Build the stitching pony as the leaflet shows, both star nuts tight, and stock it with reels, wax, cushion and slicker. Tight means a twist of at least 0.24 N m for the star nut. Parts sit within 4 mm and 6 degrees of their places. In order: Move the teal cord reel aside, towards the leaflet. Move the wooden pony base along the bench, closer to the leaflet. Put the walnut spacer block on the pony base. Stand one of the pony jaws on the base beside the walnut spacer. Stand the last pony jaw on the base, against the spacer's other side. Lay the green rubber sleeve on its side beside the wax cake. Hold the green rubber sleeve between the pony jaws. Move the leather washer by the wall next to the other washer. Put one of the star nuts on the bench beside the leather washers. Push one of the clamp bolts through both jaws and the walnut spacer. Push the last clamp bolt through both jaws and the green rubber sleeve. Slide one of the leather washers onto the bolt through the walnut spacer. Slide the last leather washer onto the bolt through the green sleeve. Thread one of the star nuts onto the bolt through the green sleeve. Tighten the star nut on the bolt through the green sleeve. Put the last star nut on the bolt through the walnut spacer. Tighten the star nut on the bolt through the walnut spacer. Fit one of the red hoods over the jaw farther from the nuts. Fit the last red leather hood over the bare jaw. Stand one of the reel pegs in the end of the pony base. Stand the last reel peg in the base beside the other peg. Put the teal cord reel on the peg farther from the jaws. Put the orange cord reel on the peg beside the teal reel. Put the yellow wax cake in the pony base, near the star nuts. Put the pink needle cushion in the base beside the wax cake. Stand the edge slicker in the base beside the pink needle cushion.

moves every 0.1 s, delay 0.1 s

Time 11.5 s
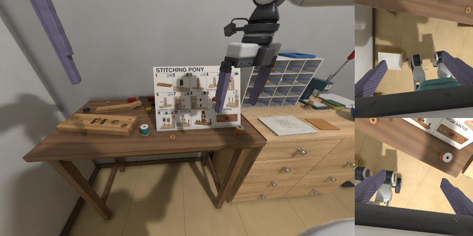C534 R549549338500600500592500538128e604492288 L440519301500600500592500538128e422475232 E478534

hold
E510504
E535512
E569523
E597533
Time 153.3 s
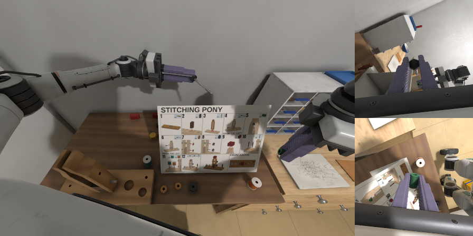C546 R582587294501600500452500412019e630518237 L519559363600507495506402481022e404546310 E515547

L498488502486495495500e493495496
L499494501493498497500e497497498
Le499499499
hold
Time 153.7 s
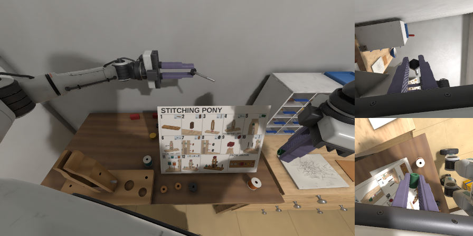C546 R582587294501600500452500412019e630519237 L518555364600500500500400500022e401546308 E515547

L501500500
B499500501
B495500507
B486500520
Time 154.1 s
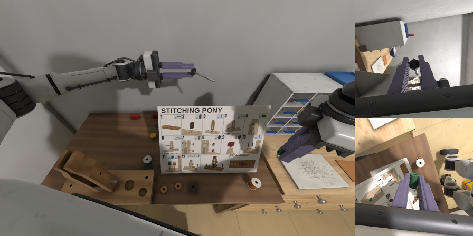C546 R582588294501600500452500412019e630518236 L518555364600500500500400500022e401546308 E515547

L498499499 B476499534
R498499499 B467499546
L498499499500499500500 B460498556
B454497564
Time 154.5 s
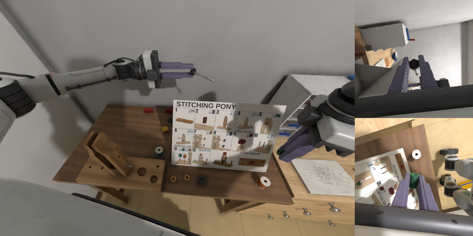C546 R582588294501600500452500412019e631518236 L518555364600500500500400500022e403546312 E515547

R500499500 L499500499 B450497570
B449497572
B450496571
B452496568
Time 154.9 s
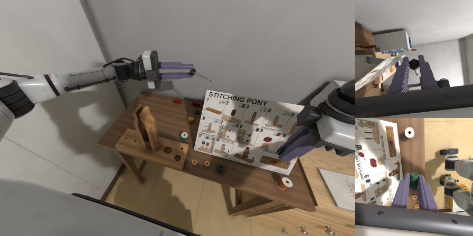C546 R582587294501600500452500412019e632518236 L517555364600500501500400500022e404546313 E515547

B457497562
B463498553
L501500501 B471499542
R501501500 B480500529
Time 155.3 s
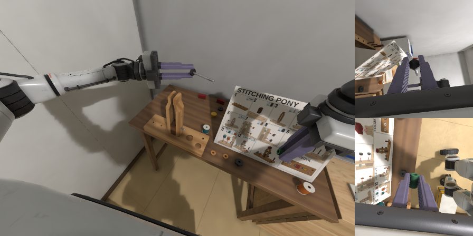C546 R582587294501600500452500412019e631518237 L517555364600500501500400500022e402546311 E515547

L502500501 B489500515
L503501501 B497500509
B500500518
L500501501 B500500536
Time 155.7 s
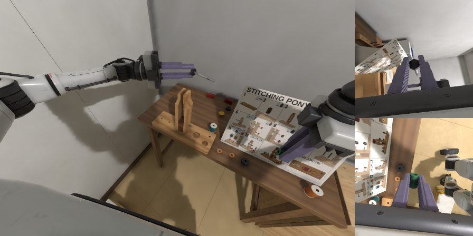C546 R582587294501600500452500412019e630518236 L518555364600500501500400500022e401546309 E515547

L496500501 B499500551
B499500556
B499500551
B499500539
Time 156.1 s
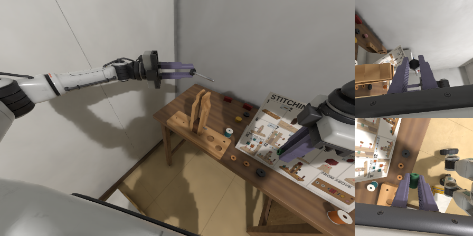C546 R582587294501600500452500412019e631518234 L517555364600500501500400500022e402546310 E515547

B499500521
hold
R501500499 L503500499
hold
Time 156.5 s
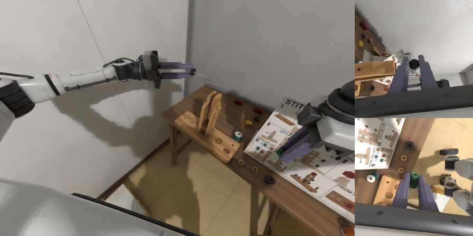C546 R582587294501600500452500412019e630518237 L518555364600500501500400500022e400546308 E515547

L500500500
hold
hold
hold
R493499507503501497500 L497497509
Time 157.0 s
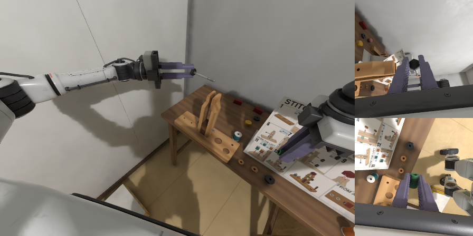C546 R582587294501600500452500412019e630518237 L518555364600500501500400500022e401546308 E515547

R483499516507502494500 L494498518e508494505
R471498528512504489500 L490516523500499500500e512499508
R462498537517506486500 L489537524e515514507
R457501542520506484500 L491552521
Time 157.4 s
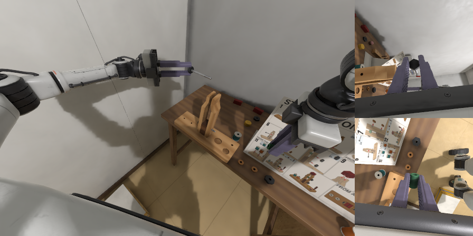C546 R575587301511599510449514415019e625514246 L515558370600500501500400500022e404545310 E515547

R456505543521506485500 L494557515500499500500
R457511542521505486500 L497559512
R458515542520505486500 L498558510500499500500
R460519541520504487500 L502553506
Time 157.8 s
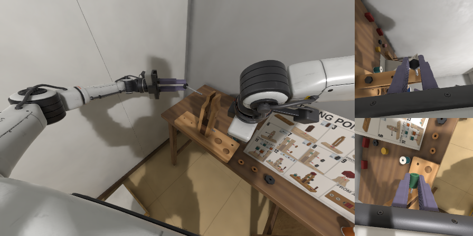C546 R556589319535586536450550429019e599507271 L512582377600500502500400500022e414557313 E515547

R461522540520504488500e423520532 L505545502
R464522538519503489500 L508525497
R468519534517502490500 L509507493
R480513524511501493500 L505500495
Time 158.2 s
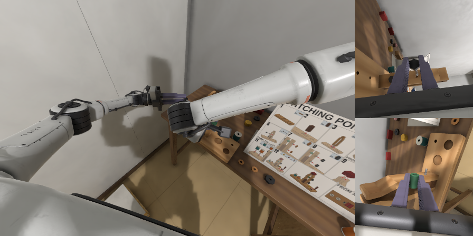C546 R538598336553565555458576451019e565516286 L514601378600499502499400500022e425568313 E515547

R494506515506501496500e486517503
R501502508e500510502
R502501502
R501500500
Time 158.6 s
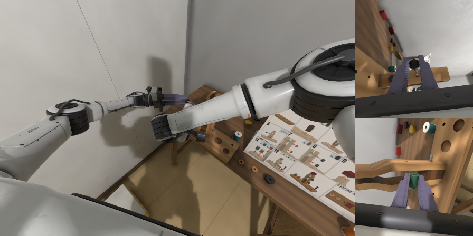C546 R533602344558554560463584461019e554524288 L515601377600500502500400500022e423568312 E515547

hold
R501500500500500500500
hold
hold
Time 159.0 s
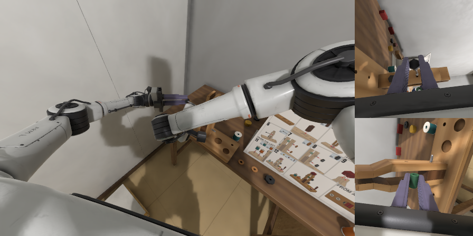C546 R533602344558554561463584461019e555524288 L515601377600500502500400500022e424568312 E515547

R501501501
R503501503
R504501504
R504500505
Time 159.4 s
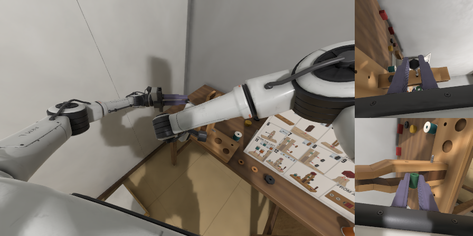C546 R534602345558554561463584461019e555524288 L515601377600500502500400500022e424568312 E515547

R504500505
R504500504
R504500504
R504500503
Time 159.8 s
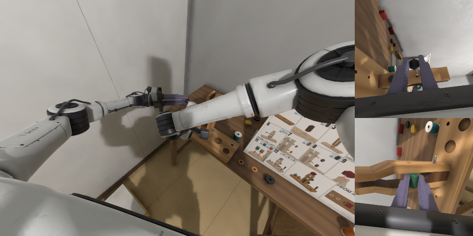C546 R536602347558554561463584461019e556524288 L515601377600500502500400500022e424568312 E515547

R503500502
hold
R500500501
hold
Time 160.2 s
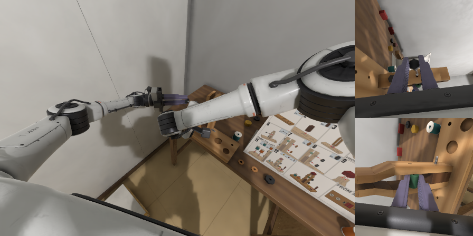C546 R537602348558554561463584461019e557524288 L515601377600500502500400500022e424568312 E515547

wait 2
R501500501
R502500502
R504500504501499501500
R506500506
